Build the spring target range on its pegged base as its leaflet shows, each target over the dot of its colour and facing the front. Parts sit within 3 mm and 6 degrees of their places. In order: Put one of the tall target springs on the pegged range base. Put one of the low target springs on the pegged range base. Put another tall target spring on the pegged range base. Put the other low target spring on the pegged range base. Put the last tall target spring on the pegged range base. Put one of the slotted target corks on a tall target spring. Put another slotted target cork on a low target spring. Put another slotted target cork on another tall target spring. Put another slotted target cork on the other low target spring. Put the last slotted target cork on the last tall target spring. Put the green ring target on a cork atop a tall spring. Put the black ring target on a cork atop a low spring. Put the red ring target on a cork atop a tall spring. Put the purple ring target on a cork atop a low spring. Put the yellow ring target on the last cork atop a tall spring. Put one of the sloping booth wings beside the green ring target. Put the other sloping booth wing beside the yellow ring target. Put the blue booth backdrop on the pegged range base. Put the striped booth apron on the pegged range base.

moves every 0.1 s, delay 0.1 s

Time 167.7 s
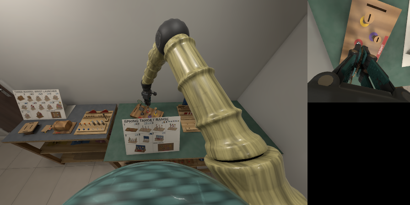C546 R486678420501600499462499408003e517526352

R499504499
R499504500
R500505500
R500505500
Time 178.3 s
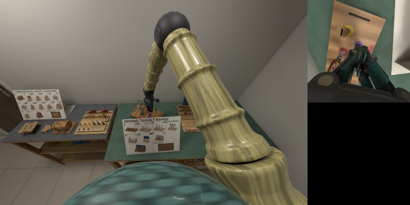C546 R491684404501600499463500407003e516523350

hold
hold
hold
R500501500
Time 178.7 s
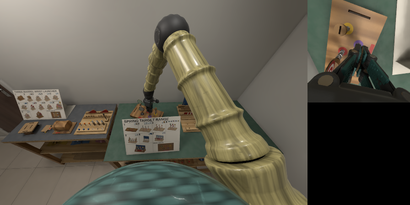C546 R490685404500600499463499407003e516523350

hold
R500503500
R500504500
R500504500
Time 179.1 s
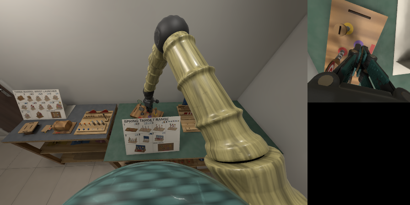C546 R490686404500600499463499407003e515524350

R500504500
R500504500
R500504500
R500504500
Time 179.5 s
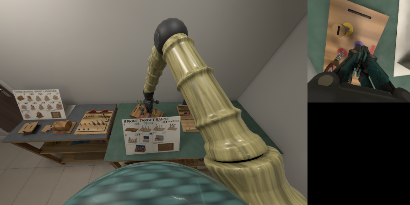C546 R490688404500600499463499407003e515526351

R500504500
R500504500
hold
hold
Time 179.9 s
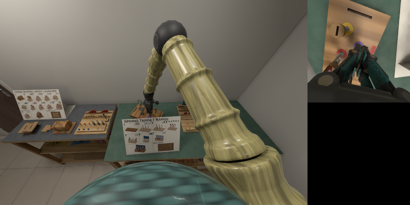C546 R490689404500600499463499407003e515527351

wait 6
R500500500500500500514
hold
hold
hold
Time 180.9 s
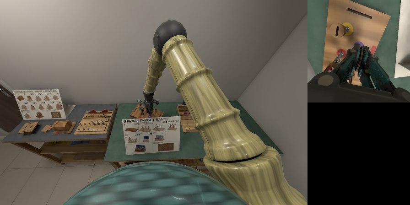C546 R490689404500600499463499407021e515527351

hold
hold
R500491500
R499481500
R499471499
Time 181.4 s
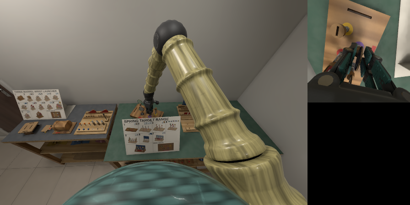C546 R490687404500600499463499407020e515524350

R501465499
R507461500500498500500
R515462500500497500500e519469489
R531474499500496500500e529476495
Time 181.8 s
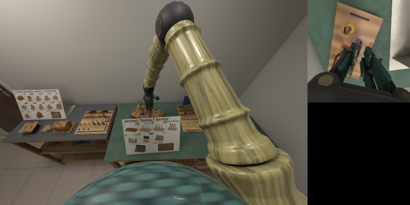C546 R492671404500600500465500406020e520511344

R546488499500496500510e536485501
R552500499499496500500e538494505
R552506499499496500500e538499507
R551509498500495500500e537501507
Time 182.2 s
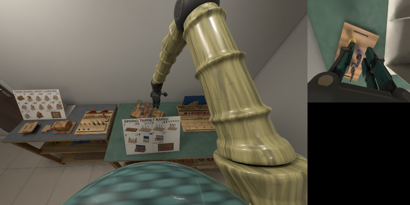C546 R512667404500600500471500404030e536507346

R552508498500495499500e537502507
R552508498500495499500
R552508499500496500500
R551508499500496500500
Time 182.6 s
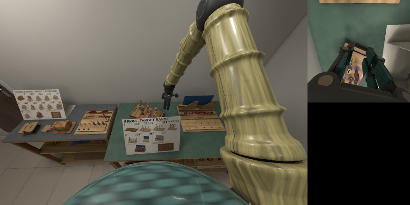C546 R535671403500600500478500402030e553508349

R552508499500496499500
R552508498500495499500e540506501
R552508498500495500500
R552508498500496500500
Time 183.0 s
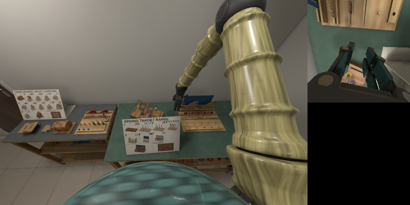C546 R558675403500600500485500401030e572511349

R552508499500496499500
R550507499500496499500e540509496
R550507498500496500500e543510494
R552508498500495500500e541511493
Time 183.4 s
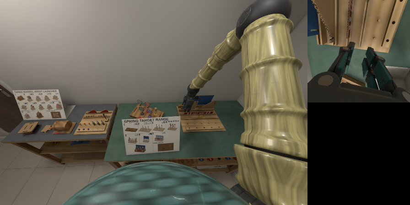C546 R581678402500600500491500400030e590514347

R552509498500495500500e540512492
R551510499500496500500e539513491
R549511498500496499500e537515491
R543517498501495499500
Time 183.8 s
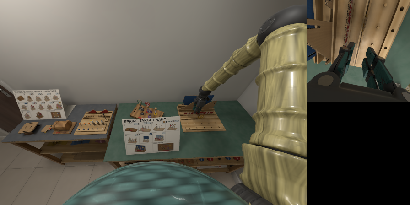C546 R603682402500600500498500400030e608521343

R534522499501495500500
R520521500
R508516500
R500508500500500499500
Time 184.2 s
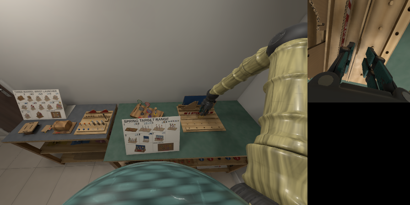C546 R615691402499600500504500400030e615529343

hold
hold
R500499499
R500501500
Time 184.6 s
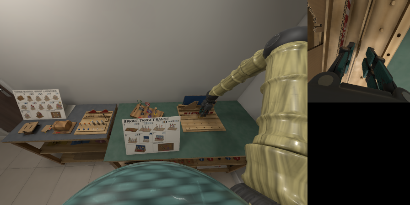C546 R616692402500600500504500400030e615529344

R500509500
R499518500
R500526500
R500528501
